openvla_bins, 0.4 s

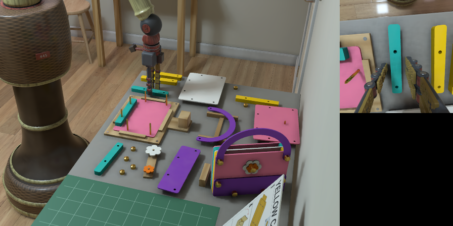R -73 -105 1802, -1 82 58, 32 -55 77, 42. Base. Camera 973, 0 -82 -57

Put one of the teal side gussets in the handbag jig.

128 128 128 128 128 128 44 128 128 128
